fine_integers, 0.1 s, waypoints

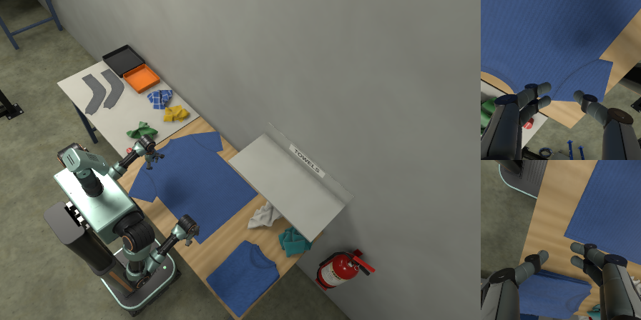R 311 -261 174, 9 -4 -100, 90 43 6, 33, tips 0 -28 144, 12 22 145, -12 22 145. L 421 242 178, 1 0 -100, -84 -54 0, 33, tips 0 28 144, 12 -23 145, -12 -23 145. Base. Camera -6 -703 1944, 41 30 -86, 72 -69 10
31051,-26067,17444,16258,25747,231,3287,0,-2753,14442,1152,2245,14538,-1152,2244,14538,42081,24239,17818,-27542,15074,-105,3344,0,2797,14416,1152,-2257,14543,-1152,-2257,14543,0,0,0

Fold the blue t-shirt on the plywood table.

32465,-26041,17944,17194,25273,289,2261,0,-2231,14336,1152,2278,14506,-1151,2278,14506,38533,24882,17818,-26929,16214,36,2277,0,2245,14346,1152,-2232,14511,-1151,-2232,14511,6,-24,-3
